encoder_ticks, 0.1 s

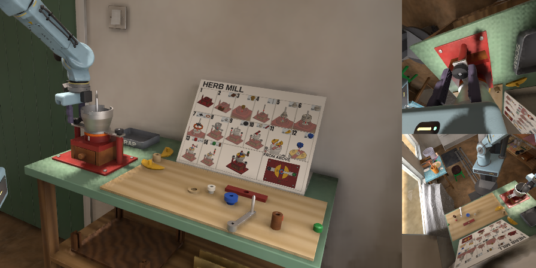R joints -76 47 -25 90 10 57 74, 342 497 123, 0 0 -100, 74 68 0, 33. Torso joints 480. Base. Camera 410 -625 429, 29 91 -30, 96 -28 7
1183,2585,1762,3067,2157,2696,2886,33,480,0,0,2048

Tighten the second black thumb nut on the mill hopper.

1232,2569,1855,3065,2072,2677,2646,33,480,0,0,2048
